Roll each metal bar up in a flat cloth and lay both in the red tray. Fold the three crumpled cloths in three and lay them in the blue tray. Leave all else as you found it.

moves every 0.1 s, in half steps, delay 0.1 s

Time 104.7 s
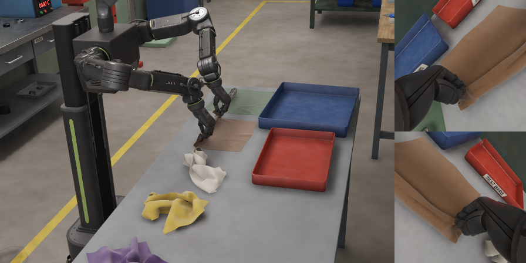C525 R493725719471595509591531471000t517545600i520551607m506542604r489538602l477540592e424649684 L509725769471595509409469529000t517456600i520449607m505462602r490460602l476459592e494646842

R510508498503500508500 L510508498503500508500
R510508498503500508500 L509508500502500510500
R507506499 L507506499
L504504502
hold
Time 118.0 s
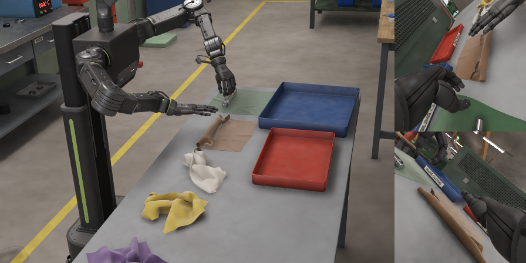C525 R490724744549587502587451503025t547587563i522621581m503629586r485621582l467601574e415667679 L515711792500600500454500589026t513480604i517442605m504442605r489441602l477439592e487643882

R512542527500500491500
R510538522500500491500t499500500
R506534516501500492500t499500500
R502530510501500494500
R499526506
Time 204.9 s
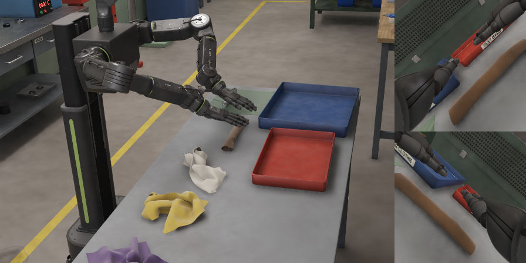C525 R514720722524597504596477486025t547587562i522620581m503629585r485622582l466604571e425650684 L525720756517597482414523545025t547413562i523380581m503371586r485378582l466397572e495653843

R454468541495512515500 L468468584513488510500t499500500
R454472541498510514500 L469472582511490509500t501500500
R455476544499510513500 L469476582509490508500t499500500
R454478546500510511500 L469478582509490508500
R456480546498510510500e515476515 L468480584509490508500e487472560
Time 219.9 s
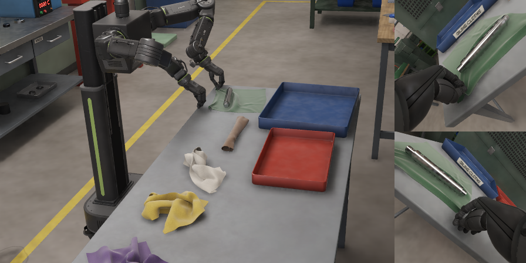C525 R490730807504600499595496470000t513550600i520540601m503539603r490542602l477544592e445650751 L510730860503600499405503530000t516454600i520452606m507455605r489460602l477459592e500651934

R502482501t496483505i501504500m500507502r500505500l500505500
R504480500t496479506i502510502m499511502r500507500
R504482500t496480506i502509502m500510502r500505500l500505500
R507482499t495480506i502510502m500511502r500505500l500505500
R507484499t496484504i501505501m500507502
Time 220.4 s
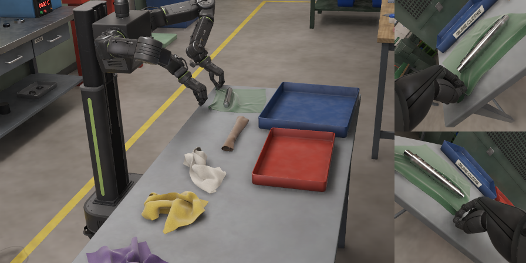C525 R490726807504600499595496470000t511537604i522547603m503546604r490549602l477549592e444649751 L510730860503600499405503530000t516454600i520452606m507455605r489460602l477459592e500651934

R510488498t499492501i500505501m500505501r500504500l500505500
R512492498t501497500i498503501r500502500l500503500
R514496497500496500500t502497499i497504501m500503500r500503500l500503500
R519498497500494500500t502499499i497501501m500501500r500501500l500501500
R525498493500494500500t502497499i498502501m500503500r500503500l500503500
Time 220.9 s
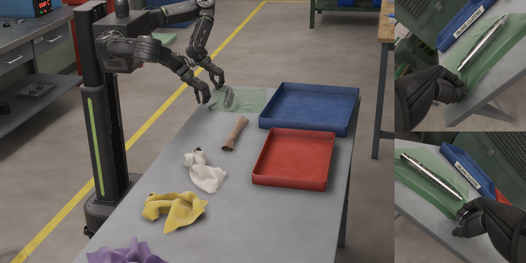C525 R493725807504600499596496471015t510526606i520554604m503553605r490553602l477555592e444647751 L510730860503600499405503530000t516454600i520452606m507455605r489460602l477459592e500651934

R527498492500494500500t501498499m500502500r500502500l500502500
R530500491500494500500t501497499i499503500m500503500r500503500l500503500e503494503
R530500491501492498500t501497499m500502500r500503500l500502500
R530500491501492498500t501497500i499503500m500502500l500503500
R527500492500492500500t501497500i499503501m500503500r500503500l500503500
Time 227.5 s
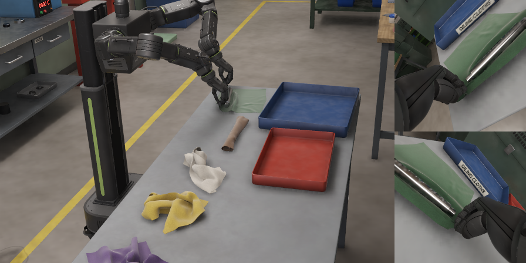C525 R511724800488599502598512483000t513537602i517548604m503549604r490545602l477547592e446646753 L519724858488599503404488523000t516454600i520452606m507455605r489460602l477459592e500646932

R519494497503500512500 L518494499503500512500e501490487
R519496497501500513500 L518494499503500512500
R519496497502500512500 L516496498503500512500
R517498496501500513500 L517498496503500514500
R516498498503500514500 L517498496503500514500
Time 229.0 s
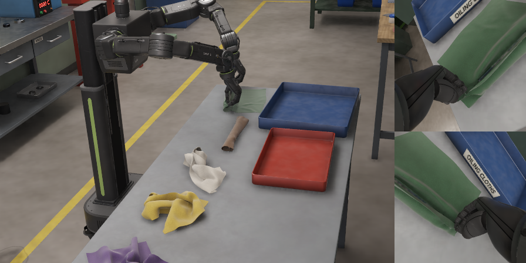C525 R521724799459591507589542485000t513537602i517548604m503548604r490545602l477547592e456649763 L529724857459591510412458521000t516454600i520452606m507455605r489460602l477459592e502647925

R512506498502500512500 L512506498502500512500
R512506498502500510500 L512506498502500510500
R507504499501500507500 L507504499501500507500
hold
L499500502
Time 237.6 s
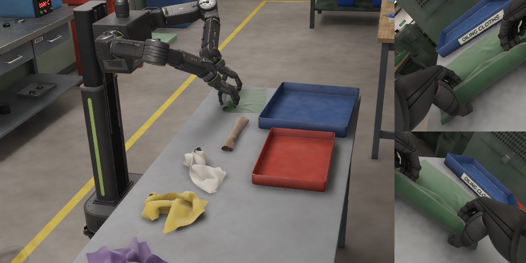C525 R521729809503599512599498486045t512511605i518568605m503568606r489569602l477571592e451653756 L526729845500599488401501513046t513490604i518431605m503431605r489431602l476429592e503651921

hold
hold
Rt500501500m500499500r500498500l500499500 Lt500498500i500502500m500502500r500502500l501502500
Rt501506500i500497500m500498500r500494500l500493500 Lt500495500m500501500r500506500l501506500
Rt500503500i500498500m500497500r500498500l500499500 Lt500497500m500502500r500502500l500501500
Rt500503500m500499500r500495500l500495500 Lt500497500i500501500r500505500l500505500
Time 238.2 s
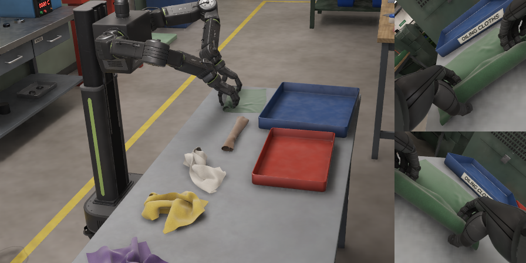C525 R521730809503599512599498486042t513513605i518567605m503567606r489566602l477567592e451653756 L526730845500599488401501514042t513487604i518433605m503432605r489434602l477433592e503651921

Rt500508499i500496500m500497499r500495500l500496500 Lt500493499i500504499m500503499r500504500l500504500
Rt500500499i500498500m500499500r500500499l500499499 Lt500499500i500501500m500501500r500502500l500503500
Rt500501500i500498500m500497500r500500499l500500499 Lt500494500i500504500m500502500r500503500l500503500
Rt500502500i500498500m500499500r500497500l500497500 Lt500501501i500502501r500499500l500499500
Rt501509499i500495499m500497499 Lt500498500i500502500m500501500r500502500l500502500
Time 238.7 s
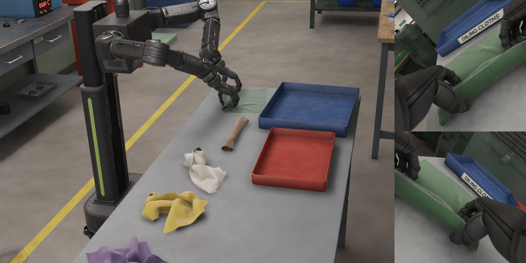C525 R521730809503599512599498486035t513516604i518564605m503564605r489563601l477565591e451653756 L526730845500599488401501514034t513482604i518436605m503435605r489438602l477437592e503651921

Rt501515497i499492499m500496499 Lt500502500i500502500m500502500r500499500l500499500
Rt501514497i499493499m500496499r500497500l500497500 Lt500499500i500504500m500503500r500501500l500501500
Rt501512497i500493499m500496500 Lt500498500i500502500m500501500r500503500l500503500
Rr500498500l500497500 Lt501491498i500505499m500501499
Rt501508498i500493499m500498500r500498500 Lt501485496i500508498m500503499r500504500l500504500
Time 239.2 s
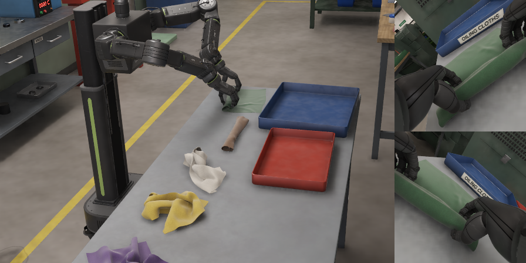C525 R521730809503599512599498486026t513522604i518562605m503561605r489558602l476559592e451653756 L526730845500599488401501514031t513481604i518438606m503437605r489440602l477438592e503651921

Rt500505499i500495499r500497500
R496498500t500504500m500499500 Lt500491498i500506499m500502500
R495498502500504500500t500502500i500496500 L497498501500504500500t500492499
R490498502t500502500i500497500l500499500 L495498502t500493499i500505499m500501500
R487498505500506500500r500497500 L492498503501506498500t500495499r500502500l500501500
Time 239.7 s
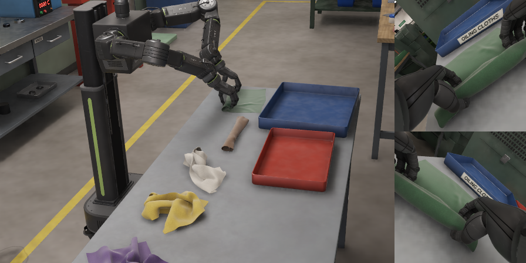C525 R521730809504599512599498485027t513521604i518561605m503560605r489557603l476558592e450653756 L526730845500599488401501514026t513477604i518439605m503439605r489442602l477441592e503651921

R482498505500506500500t500502500l500498500 L489498504501506498500t500496499i500504499
R480498506500506500500 L487498505500506500500t500498500i500503500
R477498508500506500500t500502500 L484498506500506500500t500499500
R474498509500506500500e500500500 L482498505500506500500
R472498510498506499500e500498500 L482498507500506500500t500499500i500502500m500500501l500501500
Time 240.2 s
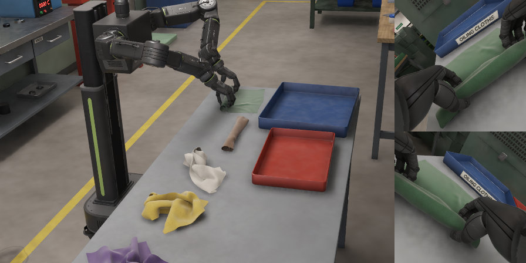C525 R518730810504599512598498481027t512520605i518560606m503559605r489556603l476556592e450654755 L524730846499599488402502519027t513478604i518439605m503439605r489443602l476442592e503651922

R470498509500506500500e498496499 L482498507498506499500
R468500508500506500500 L480500506500506500500t500499500r500502500e499496508
R467500510500506500500 L480500506500506500500e499496508
R467498510500506500500r500498499 L480498506500506500500e498494504
R469498511500506500500 L480498506500506500500l501501500
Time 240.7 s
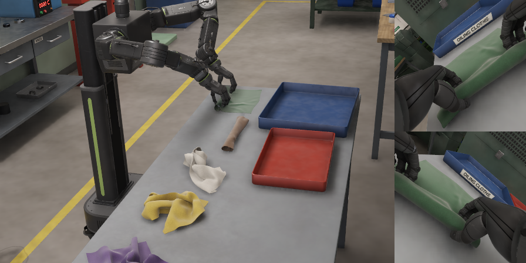C525 R512730811505599512597498477027t512520605i518560606m503559605r489556603l476556592e449653755 L520730847499599488403502523027t513479605i518439605m503439606r489443603l476443592e503651924

R472498510500506500500 L482498507500506500500
R472500510499506502500 L482498507500506500500
R473500508499506502500 L482500505500506500500
R475500507500506500500 L485498504500506500500
R478498506500506500500 L485498504500506500500
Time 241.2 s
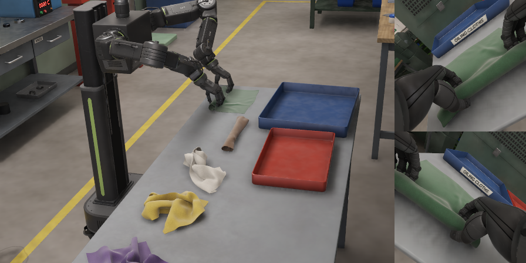C525 R506730813505599511596498473027t512520605i518560606m503559605r489556602l476556592e449654754 L517730848499599488404502527028t513479605i518440605m503439606r489443603l477444592e502650926

R482498505500506500500 L488498503500506500500
R485498504500506500500 L492498503500506500500
R489500504500506500500 L494498504500506500500
hold
hold
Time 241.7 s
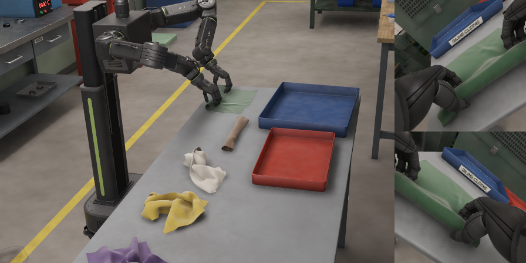C525 R504730814506599511595498469027t512520605i518560606m503559605r489556602l476556592e449655754 L515730848498599488405502531028t513479605i518440605m503439606r489443603l477444592e502650927

hold
R497498501
hold
Rt500501500i500499500r501500500l500502500 Lt500500499i500501500r500500499l500498500
Rt500498500i500501500m500502500r500504500l500506500 Lt500503500i500499500m500499500r500496500l500494500
Rt500496500i500502500m500503500r500507500l501508500 Lt500504500i500498500r500494500l500492500
Rl501507500
R500498500
hold
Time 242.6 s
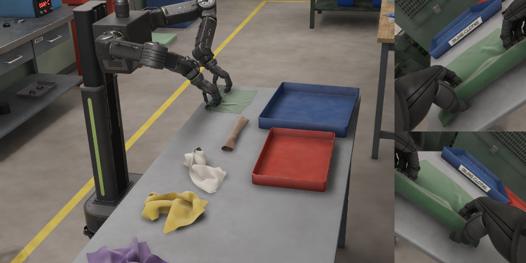C525 R503730814506599511595498468032t512517605i518562606m503562605r489561602l477563592e449655754 L515730849498599488405502532032t513482604i518438605m503438606r489438603l477437592e502650928

Lt500501500
Rt500499500i500501500m500501500r500502500l500502500 Lt500502500i500498500m500498500r500498500l500498500
Rt500498500i500502500m500502500 L498498499
Lt500502500
L500498500
Rt500498500i500501500m500501500r500501500l500501500 Lt500502500i500498500m500498500r500498500l500498500
R497496501i500502500m500502500r500502500l500502500 Lt500502500
L498496499t500502500
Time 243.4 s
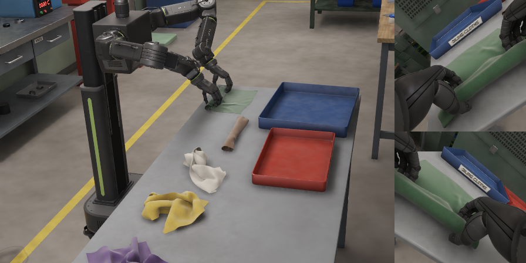C525 R504730814506599511595498468037t512514605i518564606m503564605r489565602l477566592e449655754 L515730848498599488405502532037t513485604i518436605m503436606r489435603l477434592e502650927

Rt501497500i500503500m500503500r500503500l500503500 Lt500503500i500498500m500498500r500497500l500498500
R500494500i500502500m500502500 L498494499
R498492499499502497500 L497492501499500497500l500498500
R497488501498502495500i500501500r500501500 L497488501498500495500i500499500m500499500
R495482502499502493500 L497482503498500495500t500501500
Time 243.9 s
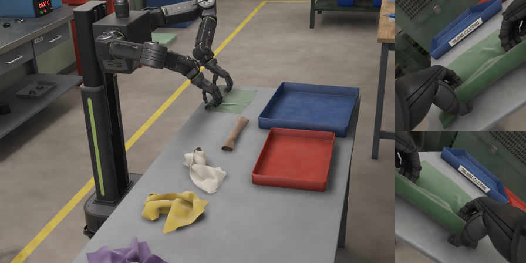C525 R504729814506599511595498468044t513511605i518567606m503568605r489568602l477570592e449655754 L515729848498599488405502532043t512489604i518433605m503433606r489432602l477431592e502650928

R495476502497500492500t500499500m500501500r500501500l500501500 L495476502499500493500
R496470500497500492500 L495470502497498492500
R496464500i500501500e497478501 L495464502497498492500i500499500m500499500r500499500l500499500e496480505
R496460500496502494500 L495460502497498492500
R495460502498502495500 L495460502
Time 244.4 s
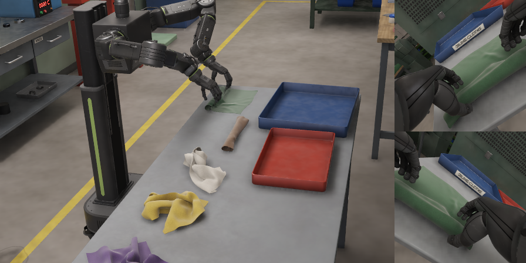C525 R503724814511599509594493467045t513510605i518568606m503568605r489569602l477571592e448653754 L515724849503599486405507531045t512489605i518432605m503432606r489432602l477430592e501648929

R495470502498500495500 L495472502500500496500
L497482501499500497500
hold
hold
hold
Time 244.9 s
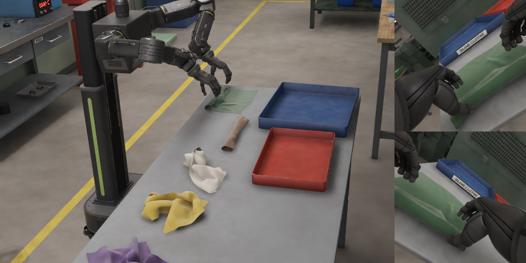C525 R503719814514599508594490467046t513510605i518569606m503568605r489569602l477571592e447650753 L515719849506599485405510531045t512489605i518432605m503432606r489431602l477429592e500645930

hold
Lt513495501i500491499m500496500
Lt536476494i501476495m500485501r500490500l499498499
Lt546456481i503460486m500464497r499478498l496489496
Lt533442466i504459479m500452487r497462490l493479490
Lt505443461i503475485m500459483r497458481l492475485
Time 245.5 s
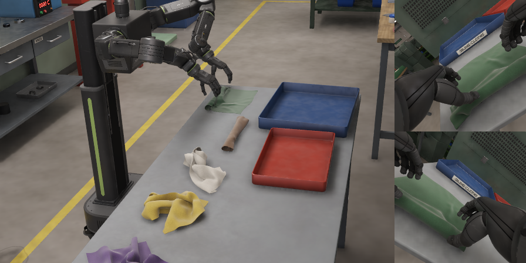C525 R503719814514599508594490467046t513510605i518569606m503568605r489569602l477571592e447650753 L515719849506599485405510531046t545471601i519409601m503416607r489422603l476426591e500645930

Lt488461472i501489492l493479484
Li501494494m500491492l496487488
Lt493494497m501494494r499495494l498494494
Lt496498500l499498497
Rt513506500i500508499m500504501r500501500 Lt498499500i500501500l500499499
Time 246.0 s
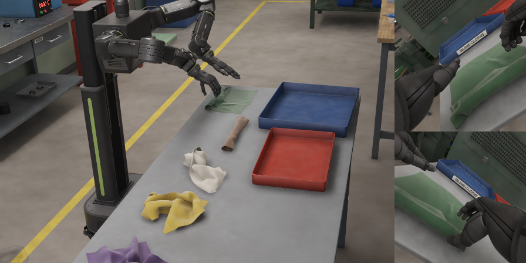C525 R503719814514599508594490467046t513510605i518569606m503568605r489569602l477571592e447650753 L515719849506599485405510531024t549414562i522382584m503374589r486380584l467398573e500645930

Rt535523495i501524495m500517501r500510500l499503499 Lt498499501i500498497
Rt545543481i503540486m500538497r498528497l496510497 Lt499499500i500497496
Rt533557467i504542479m501550484r497543487l492524488
Rt499560461i503526484m501542480r497539483l492525485
Rt488541471r498522487l493522483 Lt501500500
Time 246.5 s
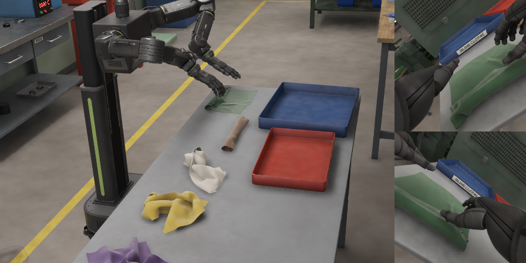C525 R503719814514599508594490467046t559547590i520606594m503604603r488595600l473581589e447650753 L515719849506599485405510531024t547413563i522382585m504371586r485379581l467397571e500645930

Rt489520485i501504495m500510491r499508493
Rt494506495i501504495r499506494
R497500501 L496502500t498499500i500501500
R493508506500496496500t498501501i500502498l500501499 L490508498498506495500t497499500i500498497
R488516512500490491500 L481518494495510491500
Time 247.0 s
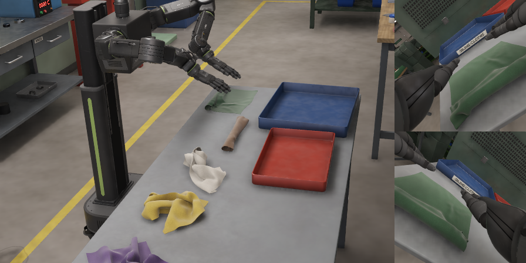C525 R503719814514599508594490467024t548587562i523620582m504628586r485621583l466603572e447650753 L514719849506599485405510531024t548413562i522382585m504371586r485379581l467397571e500645930

R484524517497484486500 L476524494494514489500t499500500
R483528519497482486500l500501499 L475528493494516489500t501500500
R484528517498482484500 L474528495493516486500
R484528517498482484500e499526497 L474528495493516486500e505528498
R485526515498482484500 L476526496493516486500e503532499
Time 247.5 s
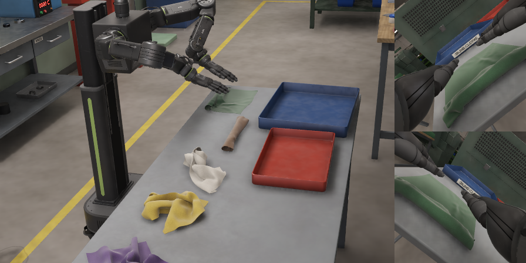C525 R501723817521597508595482477025t547587563i522620581m504629586r485622582l466604571e447655753 L511724847512597481410518539023t546412562i522382585m504371586r485378581l467397571e501651930

R486526513497480486500 L478526495492516488500e502532501
R486526512497480486500 L480524496492518488500e500538511
R487524510497482486500 L481526498492518488500e498544519
R486524507499482487500e495518496 L485526500493516486500e495548522
R489524506499482487500e480540485 L488524503492514488500e492548525
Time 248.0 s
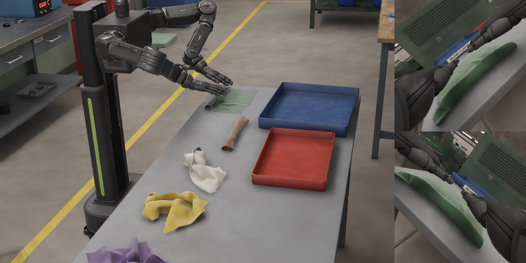C525 R499729820530595510595471490025t547587563i522620581m504629586r485622582l466604570e447660752 L507729846518595474417529548023t546413562i522382585m504371586r485378581l467397572e502658931

R489524504e479546484 L490524502495510491500e491546520
R490526502e481550488 L490524502e492538518
R493526501 L493526501e493540510
R493528501501500498500 L493526501e494536508
R495526502 L495526502e496530505
